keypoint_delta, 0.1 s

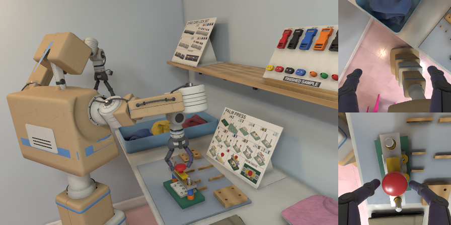R -10 587 1042, 0 100 0, 97 0 25, 57, tips 0 -37 146, 0 36 146. L -403 337 1459, 0 100 0, 84 0 -55, 126, tips 0 75 146, 0 -74 147. Base. Camera 1497, -3 30 95, 99 10 0

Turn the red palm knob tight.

R500500501495499498503499501i500500500 L500500500 B500500500
